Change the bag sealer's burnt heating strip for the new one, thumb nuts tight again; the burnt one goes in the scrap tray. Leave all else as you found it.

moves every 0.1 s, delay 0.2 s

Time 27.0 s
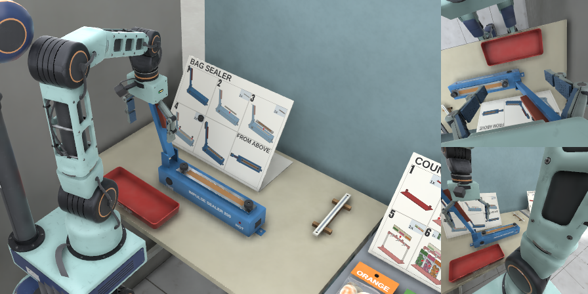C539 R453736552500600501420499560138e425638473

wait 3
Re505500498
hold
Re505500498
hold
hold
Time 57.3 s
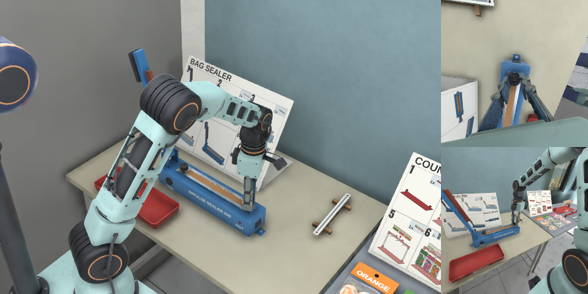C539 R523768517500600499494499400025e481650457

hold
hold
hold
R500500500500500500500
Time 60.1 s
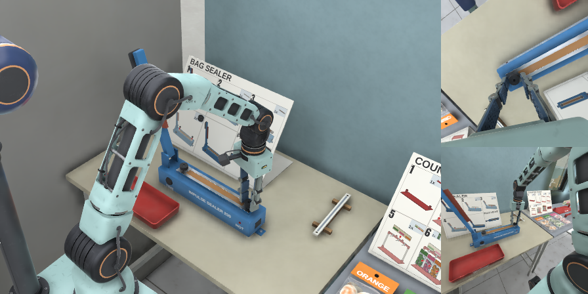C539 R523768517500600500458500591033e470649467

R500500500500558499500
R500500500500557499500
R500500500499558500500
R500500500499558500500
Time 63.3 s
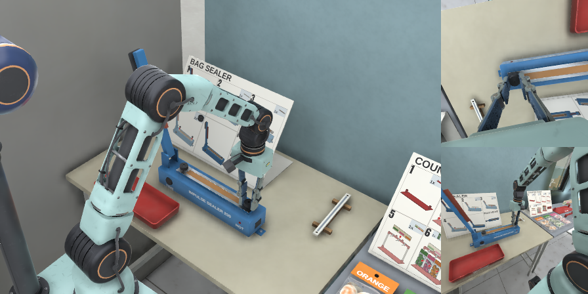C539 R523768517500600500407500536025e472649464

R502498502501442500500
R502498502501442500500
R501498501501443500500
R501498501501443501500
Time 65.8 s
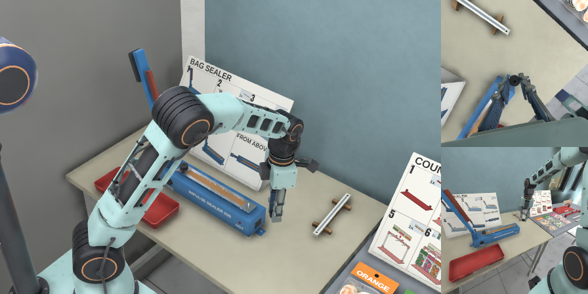C539 R542770502499600500517500401025e491655450

R499527501
R499516500
R499510500
R500507501
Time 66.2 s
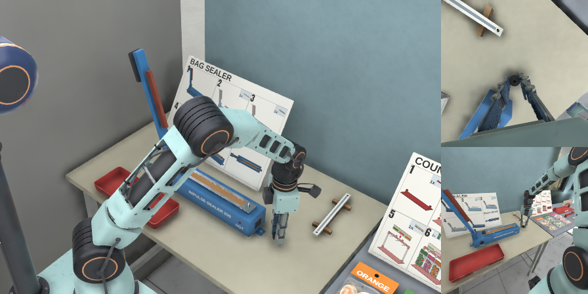C539 R543785501500600500517500401025e496660452

R500504500
hold
hold
R500500500
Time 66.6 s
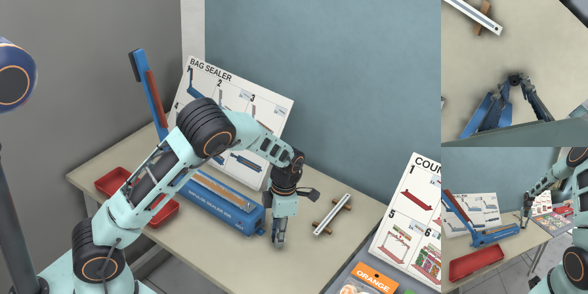C539 R543787501500600500517500401024e497660453

hold
hold
hold
R500500500500500500512
hold
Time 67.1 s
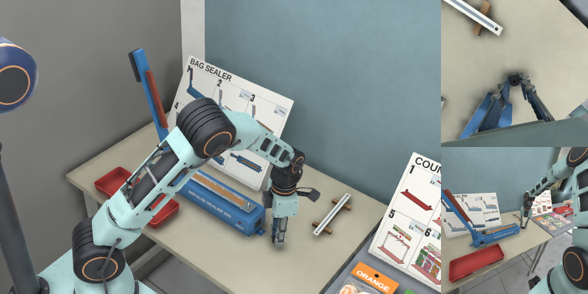C539 R543787501500600500517500401024e497660453

hold
hold
R500499500
R500493500
R499483500
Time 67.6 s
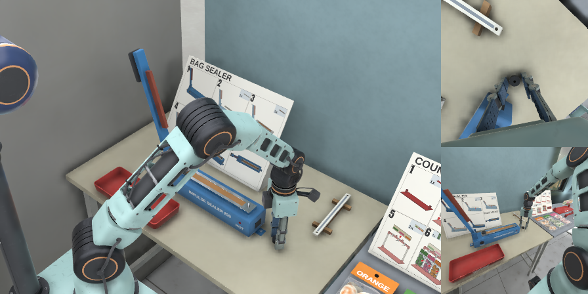C539 R543787501500600500517500401037e497660453

R500465500
R499451501500501500500
R495446505500506500500
R487453511500515501500
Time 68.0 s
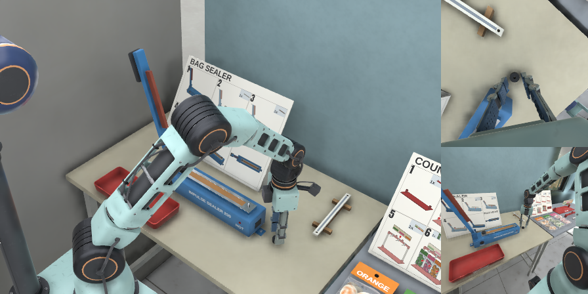C539 R543776501500600500517500401037e490655450

R476471521499530501500
R467489529499544500500
R462498534499551500500
R461500534500552500500
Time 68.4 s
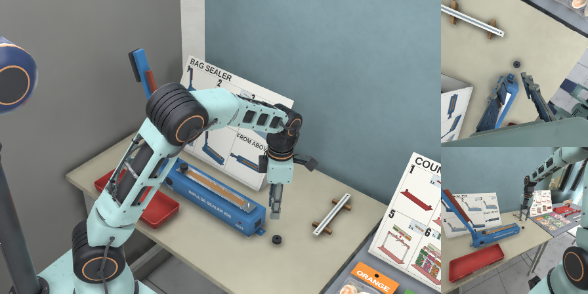C539 R535760507500600500484500401037e480649452

R461500534500552500500
R460500535500553500500
R460500535500553500500
R461500534500552500500
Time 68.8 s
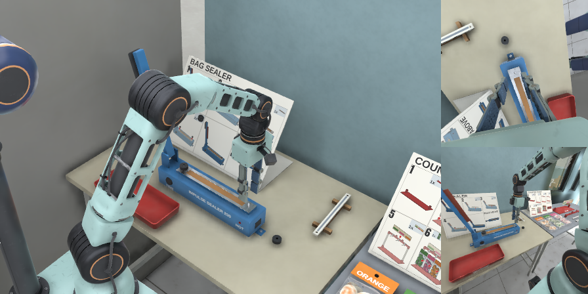C539 R516760523500600500414500450037e471647460

R461500535500553500500
R460500535500553500500
R461500534500552500500
R461500534500552500500
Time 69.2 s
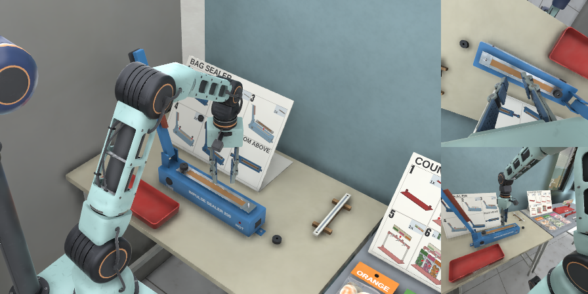C539 R498760538500600499403500525037e464648468

R462500533501550500500
R465500530501547500500
R474500522500535500500
R484500514500522500500
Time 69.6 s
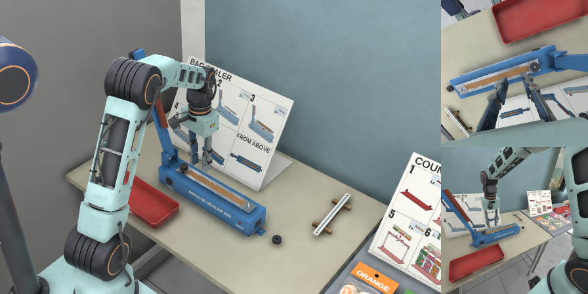C539 R481759551500600500446500584037e457650477

R493500506500510500500
R498500502501503500500
hold
hold
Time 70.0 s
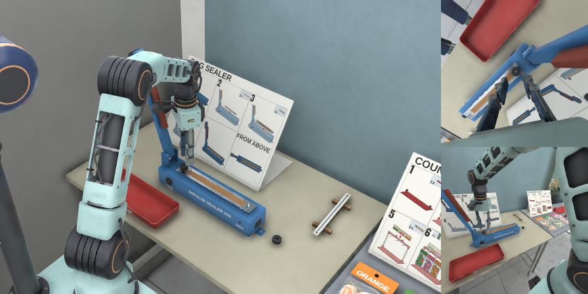C539 R477759555500600499465501594037e455651479

hold
R497506502
R493512503
R493515503
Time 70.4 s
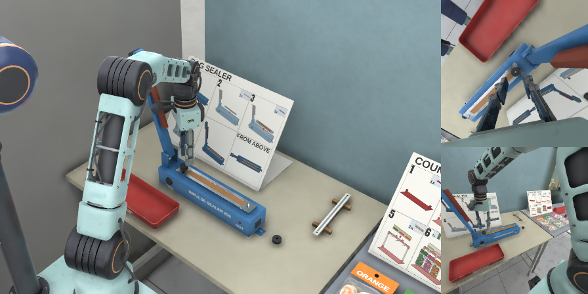C539 R477760555500600500465500594037e455651480

R496515501
R498515500
R500513500
R500507500
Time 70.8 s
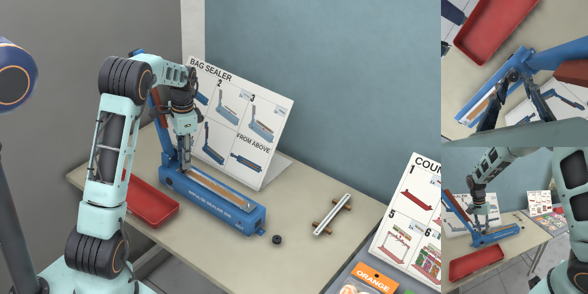C539 R474766556500600500465500594037e455653482

R500502500500500500481
hold
hold
hold
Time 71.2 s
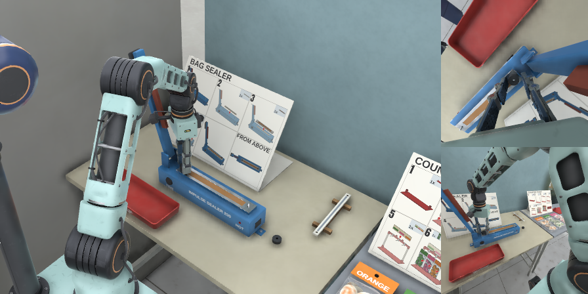C539 R474769556500600500465500594032e455654483

hold
hold
R500500502501496500500
R500500502501477501490
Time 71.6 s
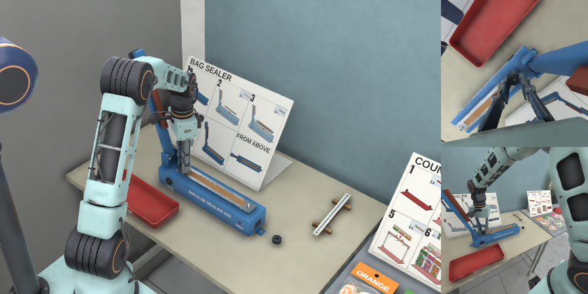C539 R474769556500600499465501594025e455654483

R500499502500456501500
R500499502500446500500
R500499502501445500500
R500499502501444501500
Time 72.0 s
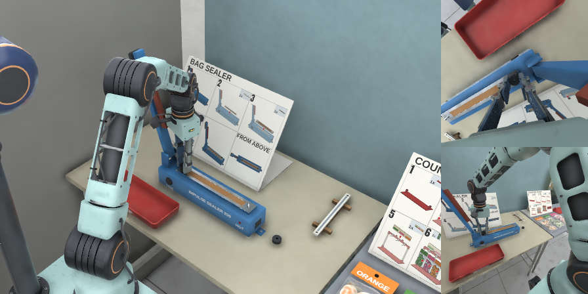C539 R474769556500600499422500563024e458654482

R500499502501444501500
R501499502501444501500
R501499502501444501500
R501498502501443501500
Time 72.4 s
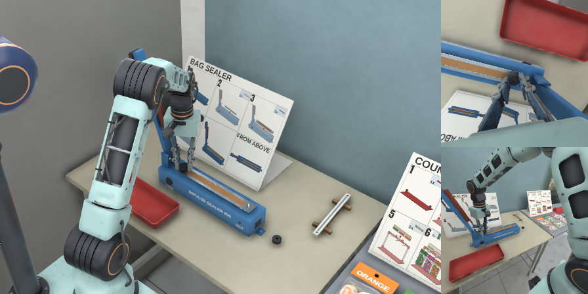C539 R474769556500600499400500496024e463654481

R501498502501444501500
R502498502501445501500
R502498502500444501500
R502498502500444501500
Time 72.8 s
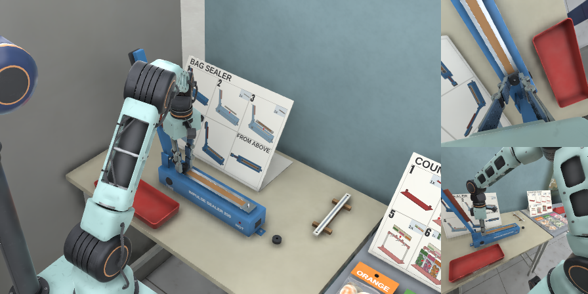C539 R474769556501600500436500423024e469655479

R502498502500444501500
R502498503501444501500
R503498503501444501500
R503498503501444501500e521509496
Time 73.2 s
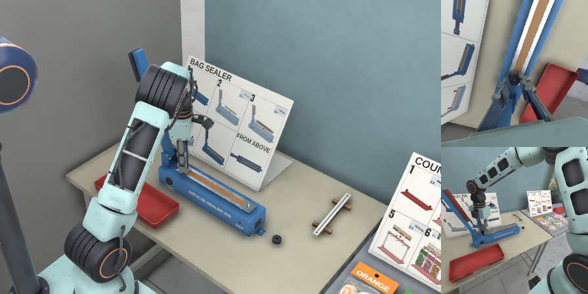C539 R474769555500600499524499403024e476658478

R503498503501447500500
R503497503501468500500
R503497503501488500500
hold
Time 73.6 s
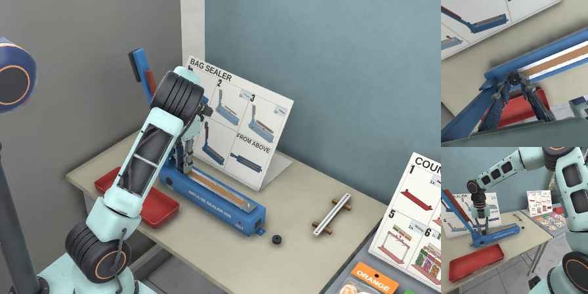C539 R474769555500600499580500440024e482660477

hold
R500500500500500500500
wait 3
R500500500500500500510
hold
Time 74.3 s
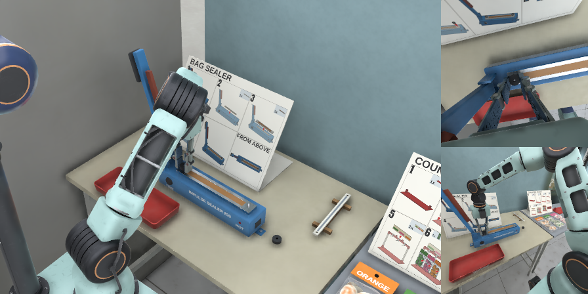C539 R474769555500600499581500441024e482661477

hold
hold
R501500500500501500500
R502499502501518500500
R502498505501540500500
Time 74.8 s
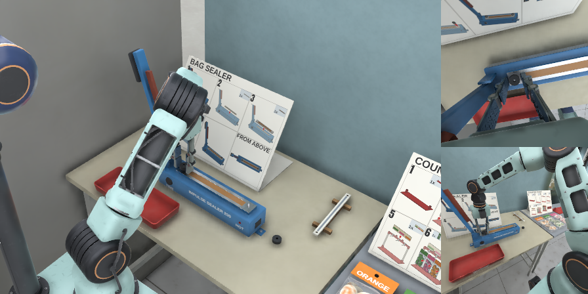C539 R474769555500600499581500441034e482661477

R501498504500552499500
R501499502500556499500
R500500500500555500500
R499500500500555500500
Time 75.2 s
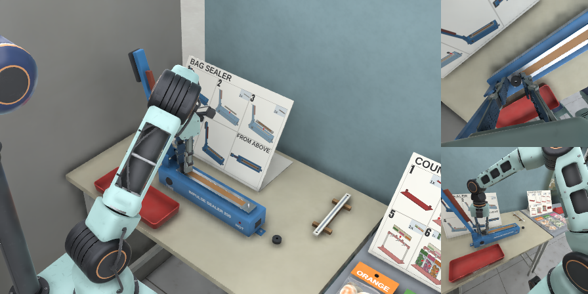C539 R475769557500600500523500403034e476658478

R499500500500555500500
R499499501500555500500
R500500501499555500500
R500500501499554499500
